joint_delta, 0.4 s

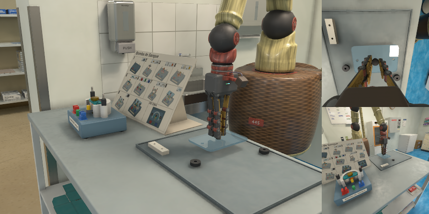R joints 0 15 38 98 0 27 108, 533 2 73, 1 0 -100, -95 31 0, 22. Torso joints 313. Camera 1337 393 401, -76 -58 -28, -61 79 0

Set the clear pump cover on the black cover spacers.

R521440455515495595445490
